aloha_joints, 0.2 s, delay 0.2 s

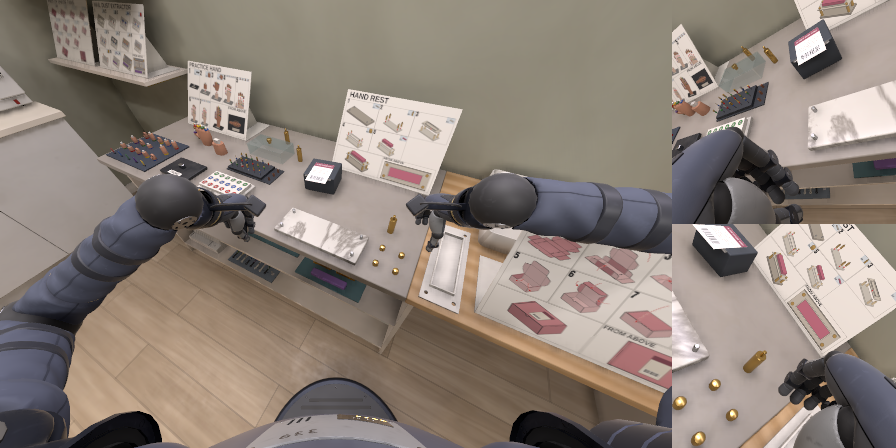R joints 99 63 -99 136 56 -77 78, 453 -207 973, 0 0 -100, 100 0 0, 62, tips 15 8 124, 21 86 125, 4 85 126, -13 86 121, -27 87 110. L joints 43 48 -35 136 43 -104 56, 454 203 973, 1 0 -100, -100 0 -1, 7, tips 15 -36 125, 21 -57 126, 4 -58 125, -13 -58 121, -28 -60 110. Torso joints 664. Base. Head 0 49. Camera 129 -1 1372, 66 0 -75, 0 -100 0
[0.756, 0.838, -0.612, 2.371, 0.755, -1.813, 0.971, 0.07, 0.015, -0.036, 0.125, 0.021, -0.057, 0.126, 0.004, -0.058, 0.125, -0.013, -0.058, 0.121, -0.028, -0.060, 0.110, 1.727, 1.096, -1.728, 2.369, 0.977, -1.342, 1.365, 0.65, 0.015, 0.008, 0.124, 0.021, 0.086, 0.125, 0.004, 0.085, 0.126, -0.013, 0.086, 0.121, -0.027, 0.087, 0.110, 0.664, 0.000, 0.000, 0.000, -0.002, 0.849]

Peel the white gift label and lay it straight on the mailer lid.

[0.754, 0.844, -0.606, 2.374, 0.761, -1.811, 0.970, 0.08, 0.015, -0.036, 0.125, 0.021, -0.057, 0.126, 0.004, -0.058, 0.126, -0.013, -0.059, 0.121, -0.028, -0.060, 0.110, 1.728, 1.093, -1.726, 2.367, 0.981, -1.338, 1.358, 0.65, 0.015, 0.009, 0.125, 0.021, 0.086, 0.125, 0.004, 0.085, 0.126, -0.013, 0.086, 0.121, -0.027, 0.090, 0.109, 0.664, 0.003, 0.000, -0.021, -0.002, 0.849]
